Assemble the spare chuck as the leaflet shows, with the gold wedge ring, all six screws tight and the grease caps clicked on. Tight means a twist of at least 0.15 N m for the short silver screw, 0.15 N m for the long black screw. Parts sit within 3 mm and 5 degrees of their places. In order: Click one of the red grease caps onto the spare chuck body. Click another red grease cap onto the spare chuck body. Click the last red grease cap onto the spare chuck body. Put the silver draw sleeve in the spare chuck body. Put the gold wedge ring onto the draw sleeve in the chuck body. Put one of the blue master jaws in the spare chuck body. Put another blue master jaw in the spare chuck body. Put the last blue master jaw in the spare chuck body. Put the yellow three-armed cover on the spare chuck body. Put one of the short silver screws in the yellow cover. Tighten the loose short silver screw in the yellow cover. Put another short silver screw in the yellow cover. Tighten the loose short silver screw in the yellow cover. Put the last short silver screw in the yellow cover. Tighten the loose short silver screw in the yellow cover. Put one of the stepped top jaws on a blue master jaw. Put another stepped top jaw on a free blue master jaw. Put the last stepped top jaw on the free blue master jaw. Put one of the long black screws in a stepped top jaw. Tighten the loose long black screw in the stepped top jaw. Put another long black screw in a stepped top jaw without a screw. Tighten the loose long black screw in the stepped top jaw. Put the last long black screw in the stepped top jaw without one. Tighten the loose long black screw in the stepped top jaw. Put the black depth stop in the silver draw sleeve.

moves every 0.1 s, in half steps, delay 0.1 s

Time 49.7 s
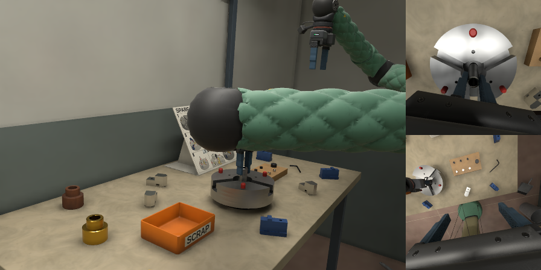C512 R606502564500600500559500581110e701502624 L539590518500600500576500565025e512523395

L502516496
hold
hold
L502496496
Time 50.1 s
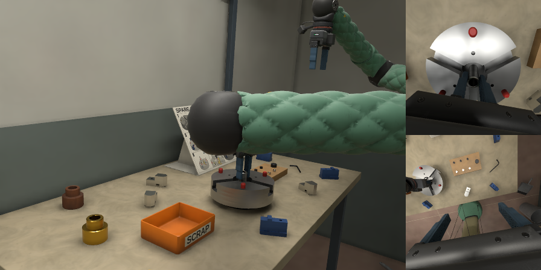C512 R606502564500600500559500581110e701502624 L539593518500600501576500565025e512525395

hold
L502496496499500498515
L502496496499500498513
hold
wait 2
